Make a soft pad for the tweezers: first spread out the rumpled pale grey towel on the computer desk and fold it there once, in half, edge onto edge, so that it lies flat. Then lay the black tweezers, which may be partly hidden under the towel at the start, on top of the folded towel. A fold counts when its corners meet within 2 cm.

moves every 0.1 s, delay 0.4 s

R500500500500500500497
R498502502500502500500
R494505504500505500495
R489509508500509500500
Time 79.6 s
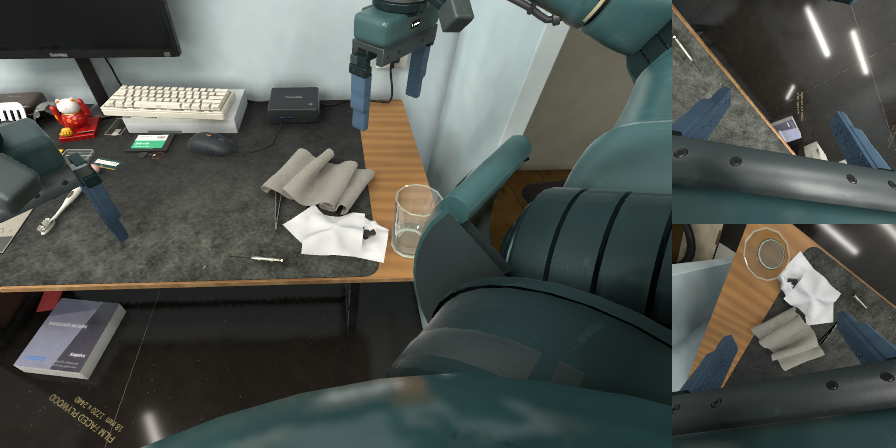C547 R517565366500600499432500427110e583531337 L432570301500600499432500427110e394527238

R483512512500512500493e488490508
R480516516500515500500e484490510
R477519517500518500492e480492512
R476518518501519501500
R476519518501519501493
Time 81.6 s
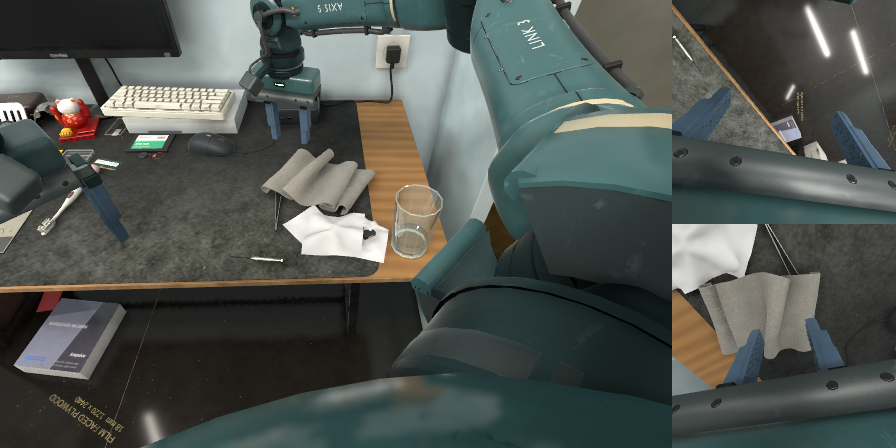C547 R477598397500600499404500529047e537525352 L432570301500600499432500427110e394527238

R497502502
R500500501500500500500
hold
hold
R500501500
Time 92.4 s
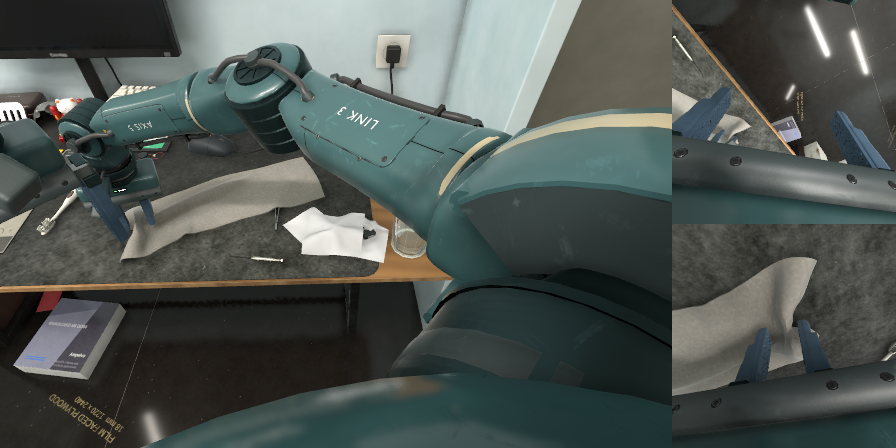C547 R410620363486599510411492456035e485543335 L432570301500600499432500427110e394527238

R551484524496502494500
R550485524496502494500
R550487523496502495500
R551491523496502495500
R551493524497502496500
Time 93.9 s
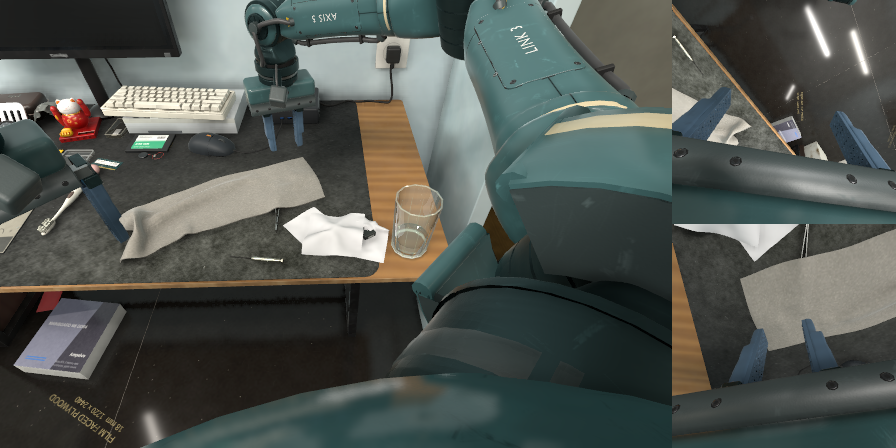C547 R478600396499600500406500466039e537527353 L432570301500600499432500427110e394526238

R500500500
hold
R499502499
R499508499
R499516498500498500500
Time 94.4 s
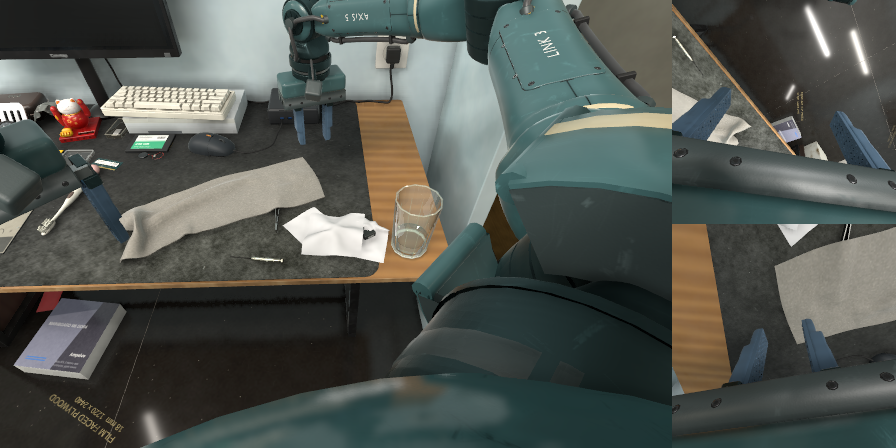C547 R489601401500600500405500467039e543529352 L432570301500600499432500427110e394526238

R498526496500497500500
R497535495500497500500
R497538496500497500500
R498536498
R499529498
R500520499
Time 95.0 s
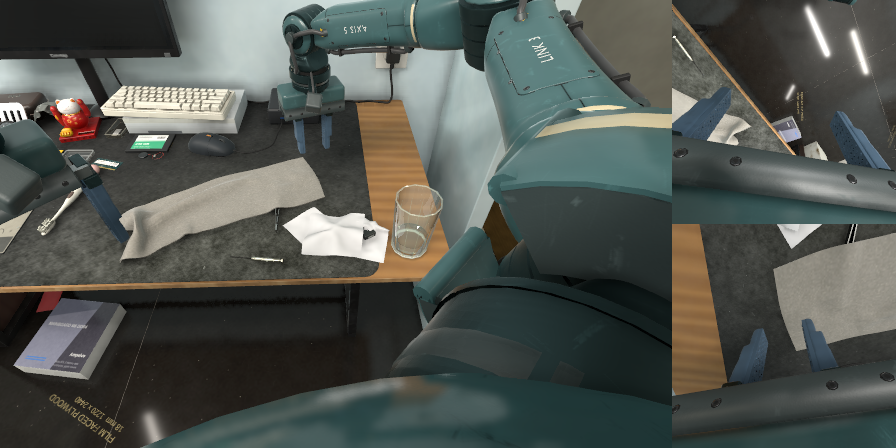C547 R488607400500600500406500465039e543531353 L432570301500600499432500427110e394526238

R500510500
hold
hold
hold
R500501500
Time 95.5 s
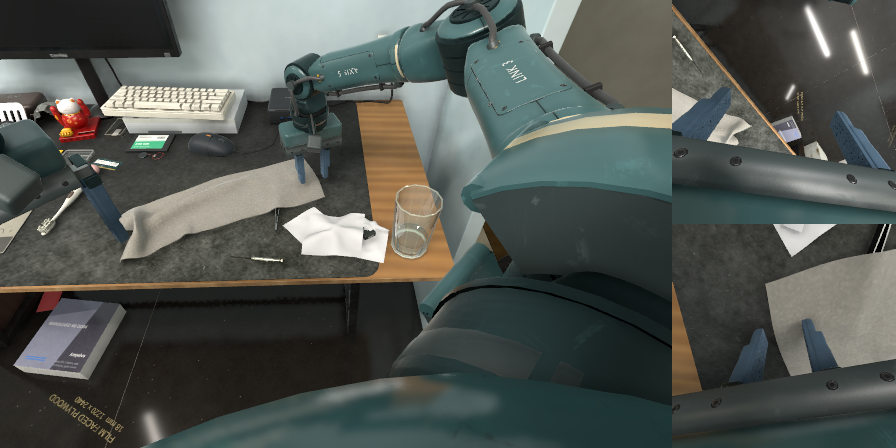C547 R488624398500600500407500463039e539539353 L432570301500600499432500427110e394526238

R500504500
R500506500
R500506500
R500505500
R500506500
R500500500
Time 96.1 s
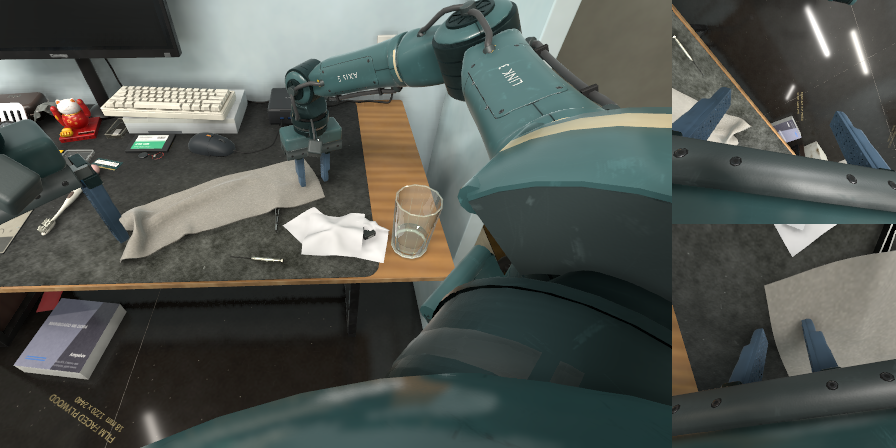C547 R488626399500600500407500463039e539539353 L432570301500600499432500427110e394526238

hold
hold
hold
hold
hold
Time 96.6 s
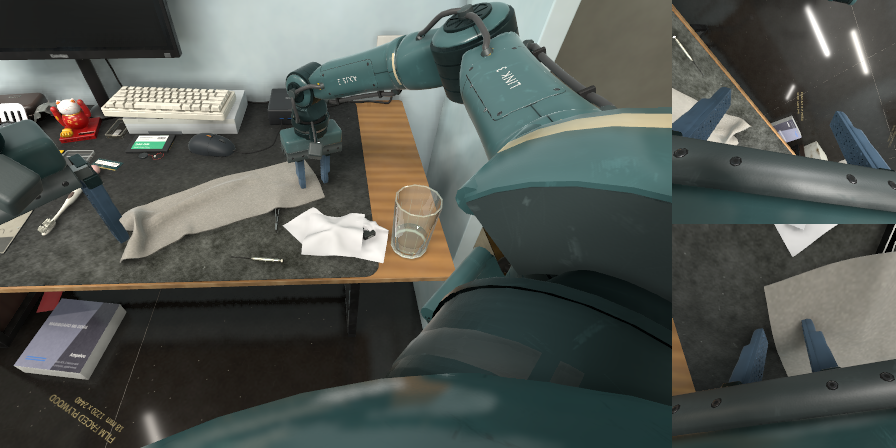C547 R488626399500600500407500463039e538540353 L432570301500600499432500427110e394526238

R500501500
R500501500500500500461
hold
hold
hold
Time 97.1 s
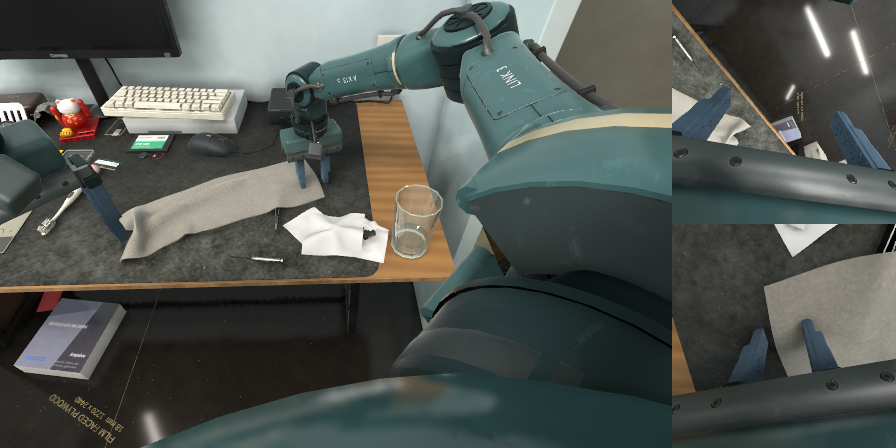C547 R488626399500600500407500463039e538540353 L432570301500600499432500427110e394526238

hold
hold
hold
hold
hold
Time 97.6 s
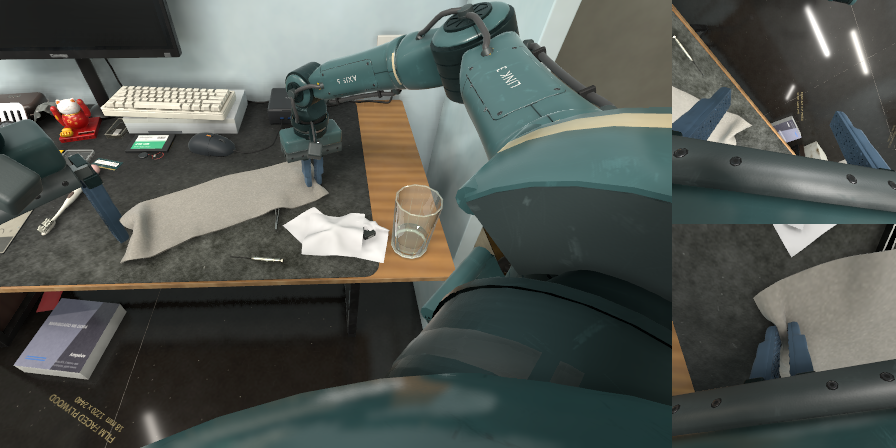C547 R487626399500600500407500463009e538540353 L432570301500600499432500427110e394526238

hold
R506499503500497500500
R512497507500495500500
R516495509500494500500
R515492508500493500500
R509485505500494500500
R499478500501496499500
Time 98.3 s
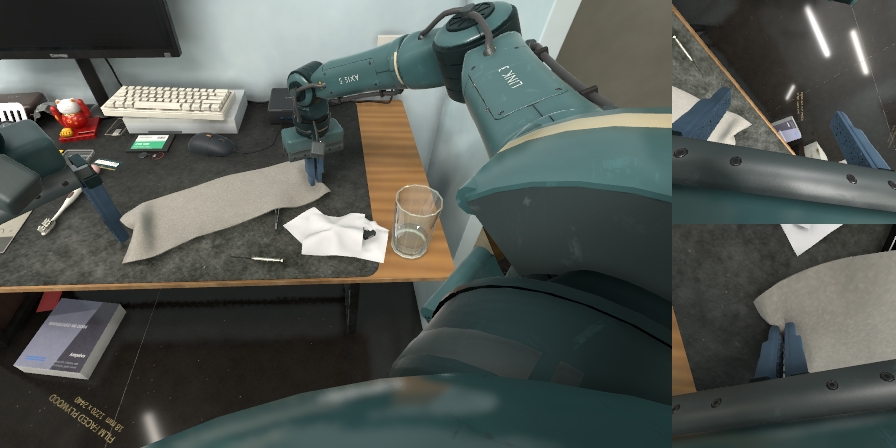C547 R489626399500600500408500461004e539540353 L432570301500600499432500427110e394526238

R484475491503498494500
R471475484505499489500
R463479480507500487500
R460484479507500487500
R459492477507500488500e451491497
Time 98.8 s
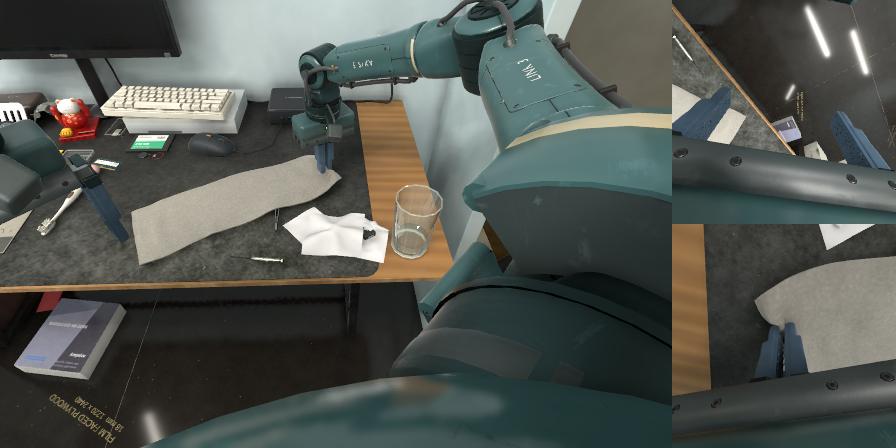C547 R493618401501600501412501452004e543537353 L432570301500600499432500427110e394526238

R458498477506500489500
R456500476505500491500
R456501475503500494500
R455502475
R455503476
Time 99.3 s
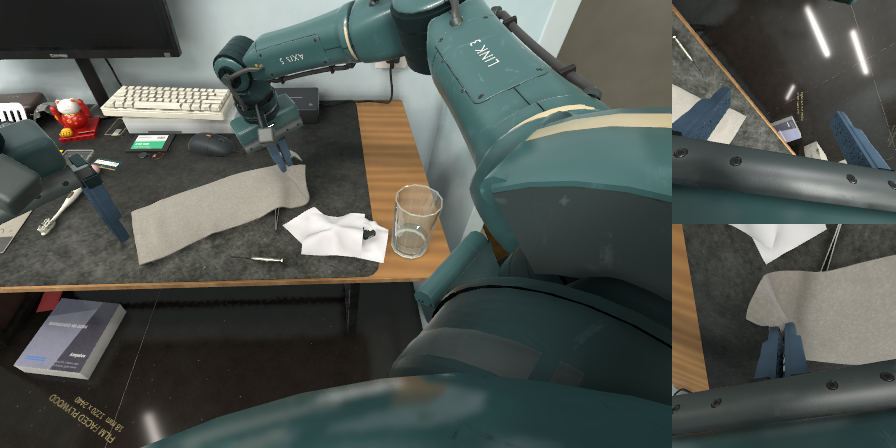C547 R471610389525596514416528454004e520530352 L432570301500600499432500427110e394526238

R459503477
R464503479500500500500
R472502484
R481501490
R491501495
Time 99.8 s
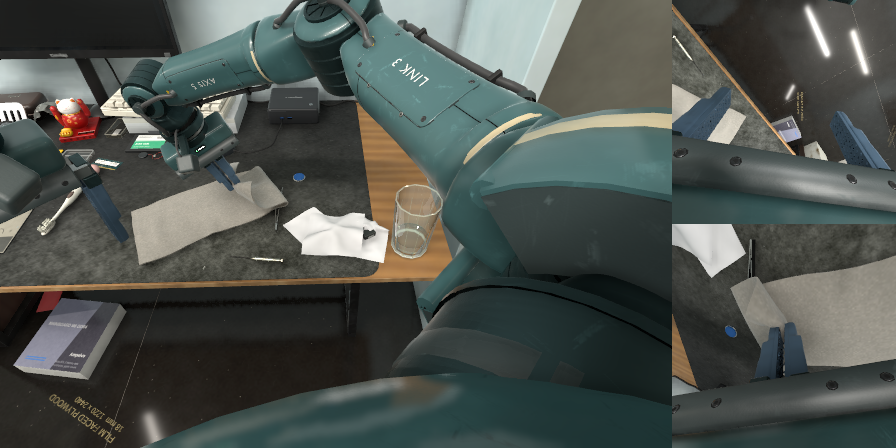C547 R448611377530594516418534455004e498534344 L432570301500600499432500427110e394526238

hold
R500500500
hold
hold
hold
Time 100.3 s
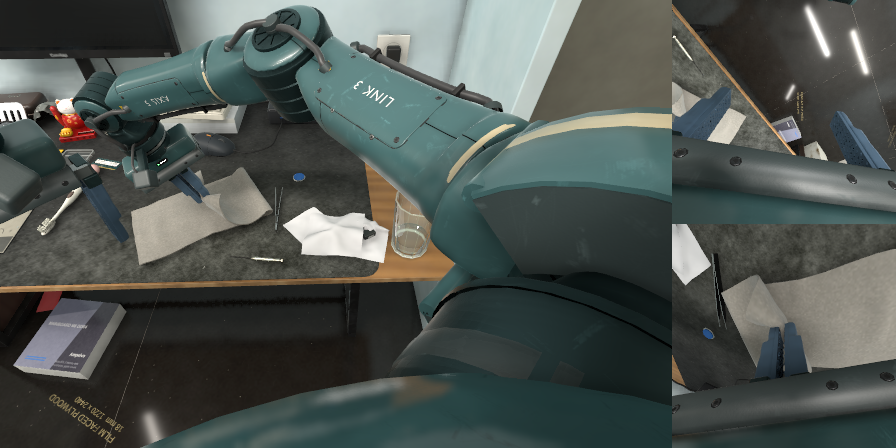C547 R439612372530594516418534455004e490537339 L432570301500600499432500427110e394526238

hold
hold
hold
hold
hold
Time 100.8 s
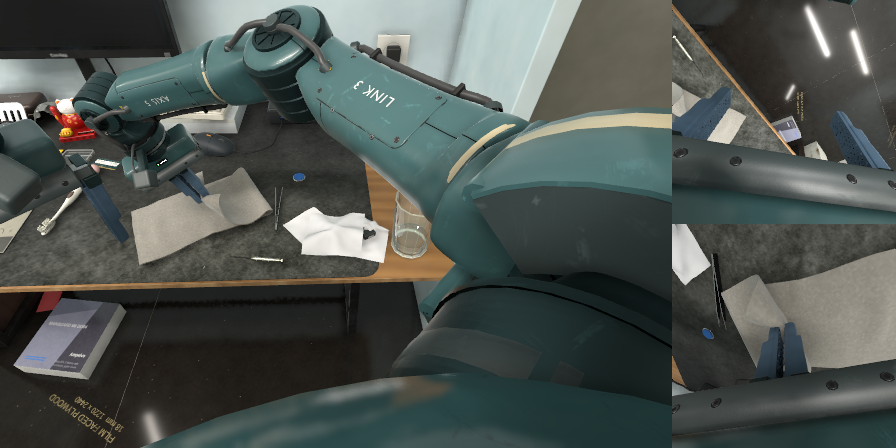C547 R439612372530594516418534455004e490537339 L432570301500600499432500427110e394526238

hold
hold
hold
hold
R495501498502500501500
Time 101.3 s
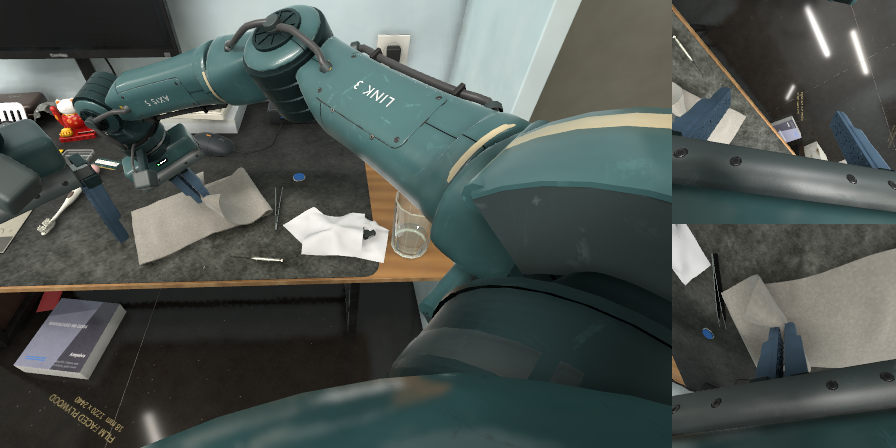C547 R439612372530594516418534455004e490537339 L432570301500600499432500427110e394526238

R490502495504501502500
R483503491508502504500
R478504488510502506500
R474506485512502507500
R471507483513503508500
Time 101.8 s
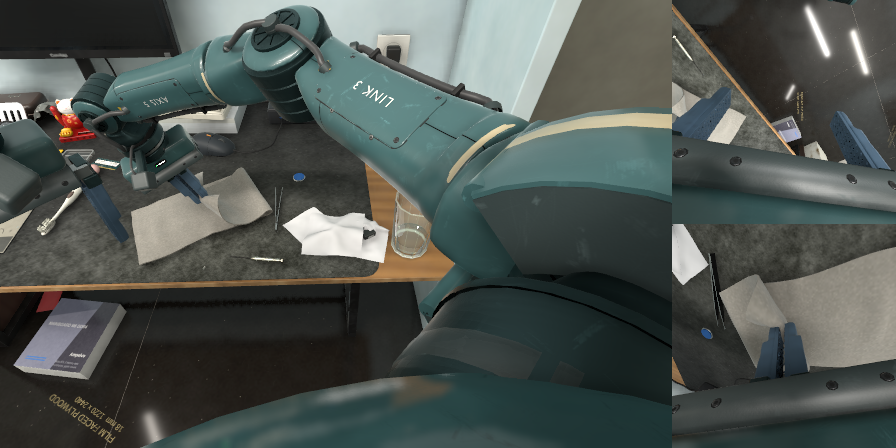C547 R438612371529594518417534456004e490537339 L432570301500600499432500427110e394526238

R471510483511502507500
R474512485507501504500
R478515488504501502500
R481516491
R487516494
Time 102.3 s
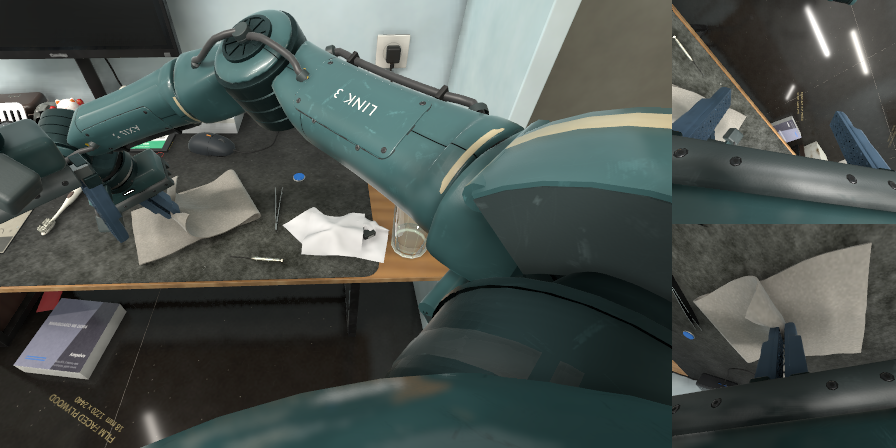C547 R425615364519592535411532466004e484537335 L432570301500600499432500427110e394526238

R493514496
R497508499
R499503500
hold
hold
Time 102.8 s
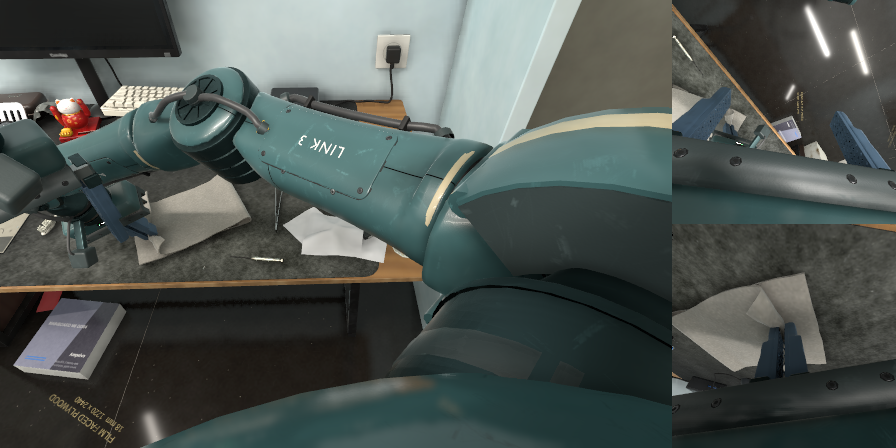C547 R415623359517590540410531468004e475545324 L432570301500600499432500427110e394526238

hold
R500498500500500500511
R500496500500500500514
R499492498
R499486496500500500504
R500475494
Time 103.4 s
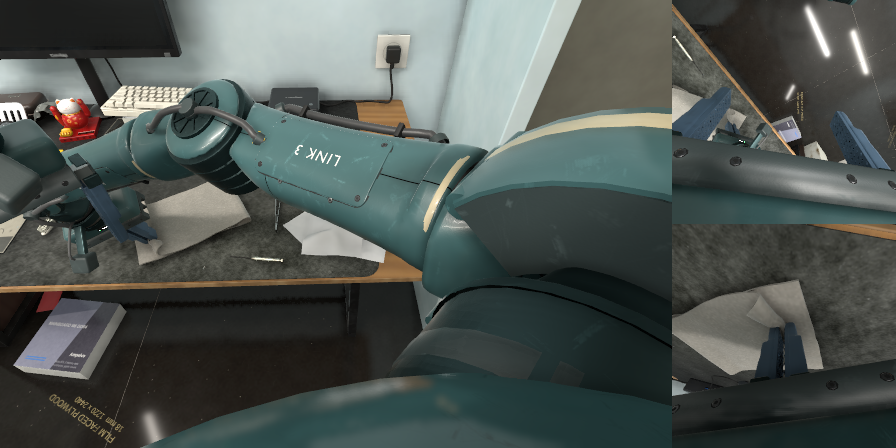C547 R415624359517590540410531468004e474547323 L432570301500600499432500427110e394526238

R504466494499501501500
R521469501495504503500e525466527 Le500500501
R539478508492507505504
R549486514490508506500
R551490515490508506500
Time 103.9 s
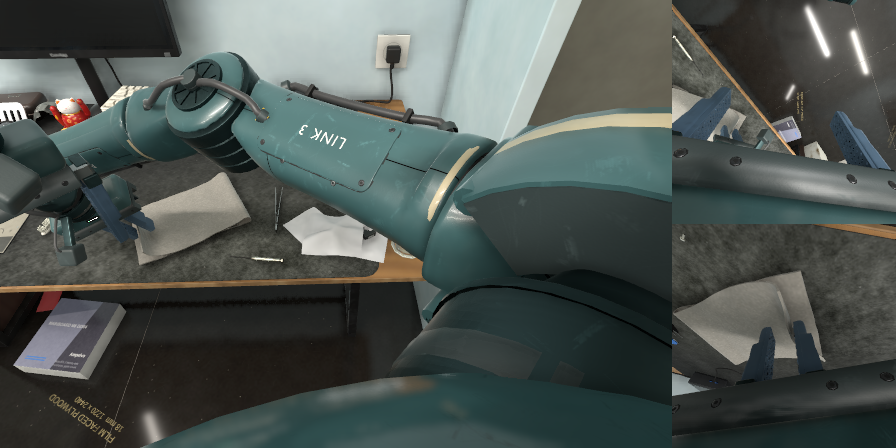C547 R415616357517590540410531468022e475542325 L432570301500600499432500427110e394526238

R552491516490509506500
R553491517490509506504
R552491517490508506500
R552491516490508505500
R549491515490508505500
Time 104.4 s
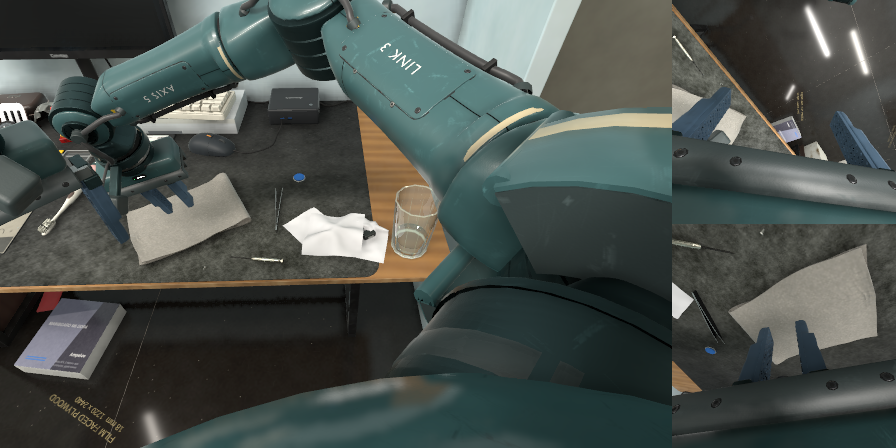C547 R436606362512596525405518476026e496528343 L432570301500600499432500427110e394527238

R544492514491507505503
R534494511493505504500e538498500
R523496507496504502500e523498499
R511498504498502501500
hold
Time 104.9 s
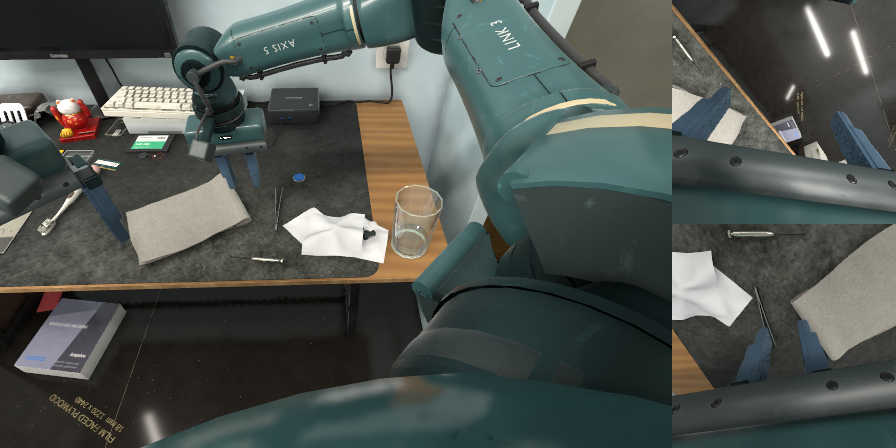C547 R463601370503600506401504489033e529525352 L432570301500600499432500427110e394527238

hold
hold
hold
R500500500
R500504501
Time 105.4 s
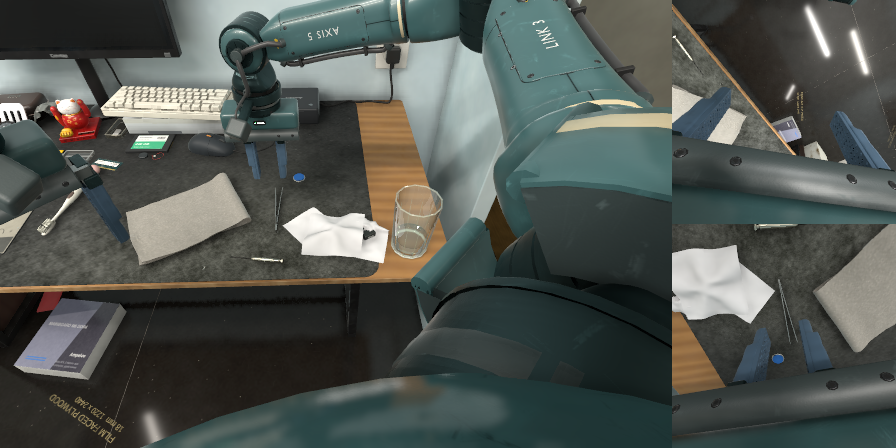C547 R471600373500600500400500493033e541525352 L432570301500600499432500427110e394527238

R500512503
R499523505
R499533508
R499539508
R499539506
R499533503
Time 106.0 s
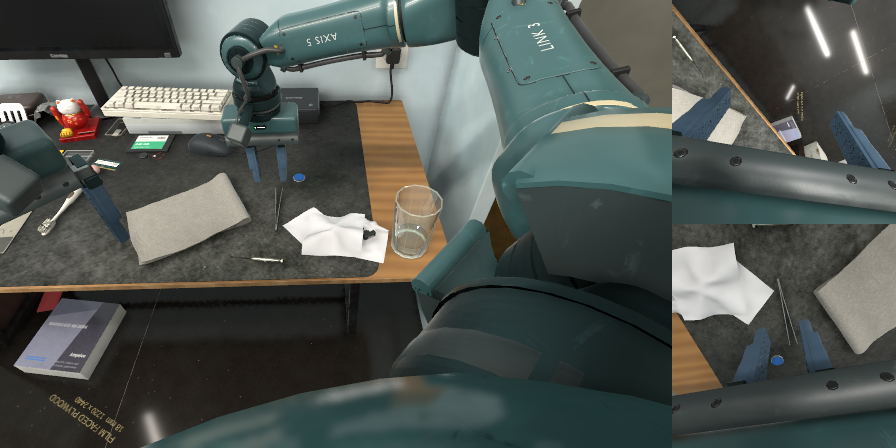C547 R471603374500600500400500493033e540526352 L432570301500600499432500427110e394527238

R500526502
R500516501
R500507500
hold
hold
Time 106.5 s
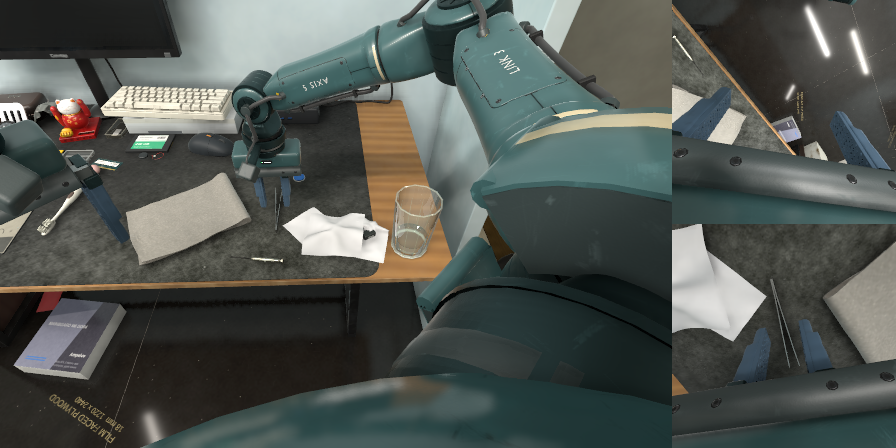C547 R471622376500600500400500493033e535534353 L432570301500600499432500427110e394527238

R500501500
R500504500
R500506500
R500506500
R500506500
R500506500
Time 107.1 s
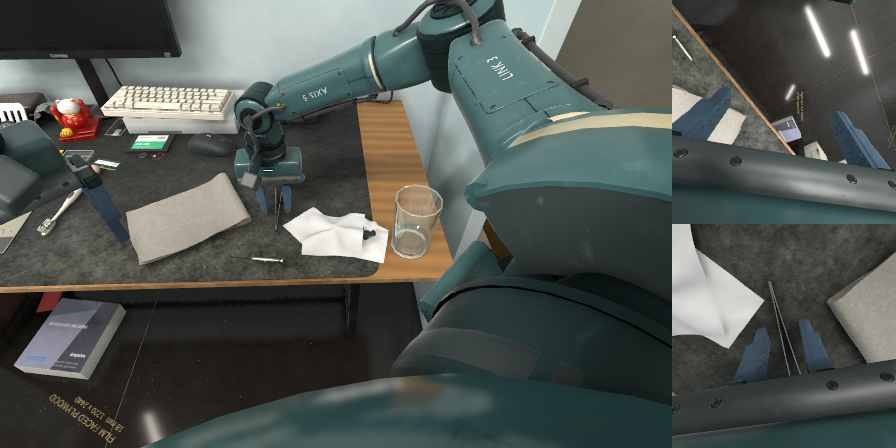C547 R470625376500600500400500493033e534536353 L432570301500600499432500427110e394527238

R500506500
R500500500
hold
hold
hold
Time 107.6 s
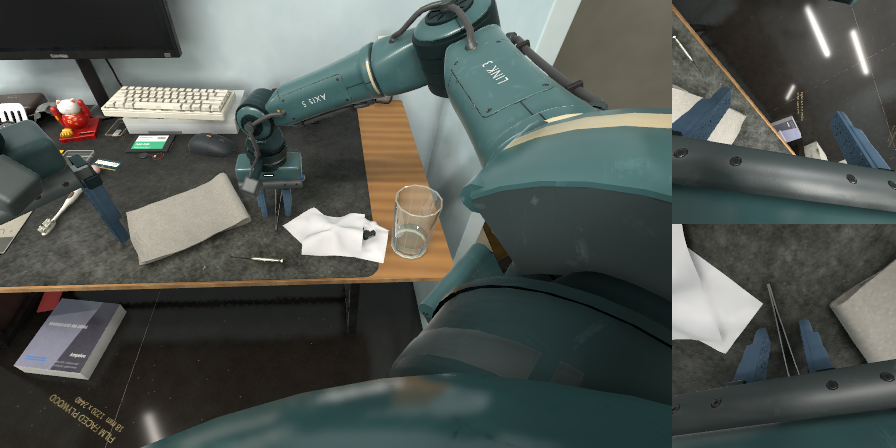C547 R470627377500600500400500493034e533538354 L432570301500600499432500427110e394527238

hold
hold
R500499500500500500493
R500498500500500500467
R500498500
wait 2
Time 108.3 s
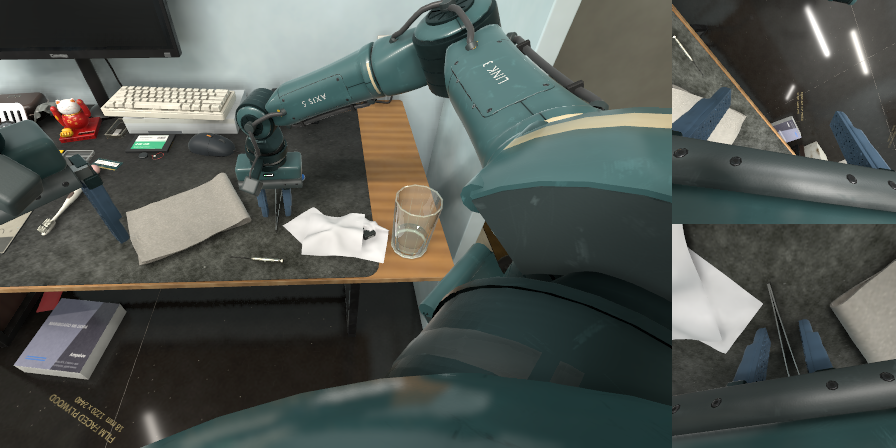C547 R470627376500600500400500493033e533538353 L432570301500600499432500427110e394527238

hold
hold
hold
hold
R500492500
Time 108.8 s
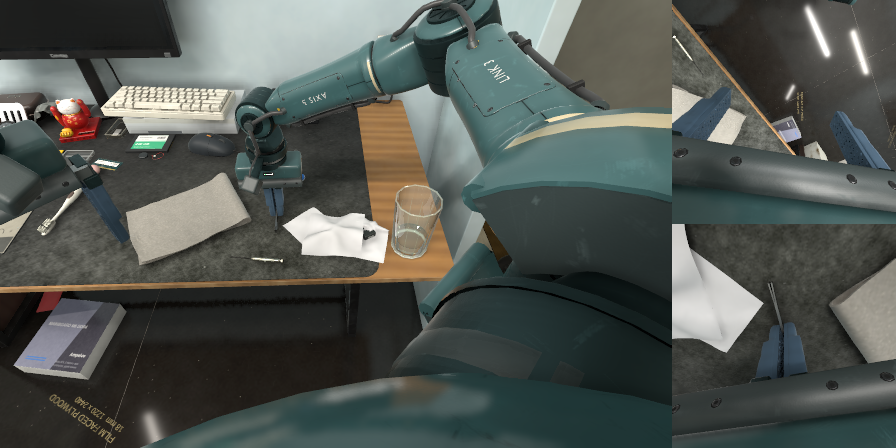C547 R470627376500600500400500493003e533538353 L432570301500600499432500427110e394527238

R500483500
R498472500
R493467499500501500500
R477472496500506500500
R462482494500511500500
R452492494500513499500
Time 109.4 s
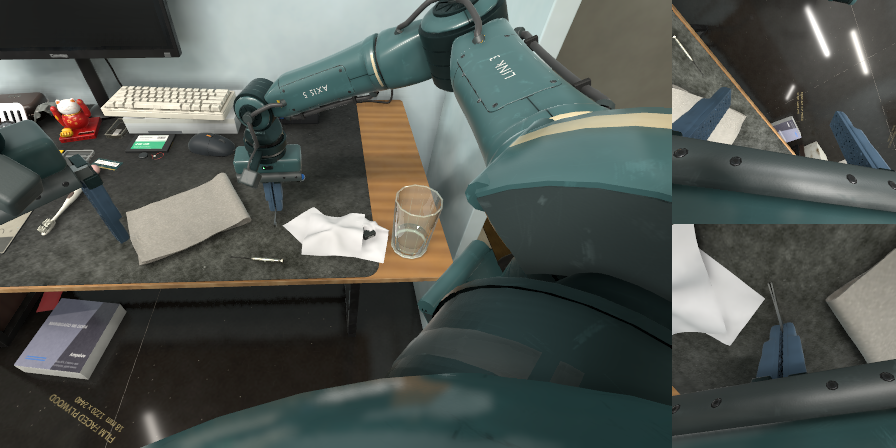C547 R471622377500600500400500493002e534536353 L432570301500600499432500427110e394527238

R450498493500513500500
R449501493500514501500
R449501493500514501500
R452502493500513500500
R457506494500512500500
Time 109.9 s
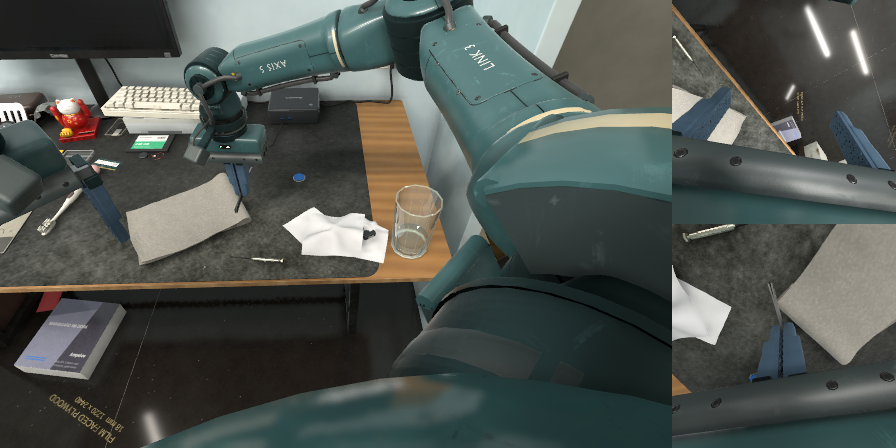C547 R454612374501600500400501509002e524532352 L432570301500600499432500427110e394527238

R471515496500508500500
R486523498
R496523501
R499518501501500501500
R500514501
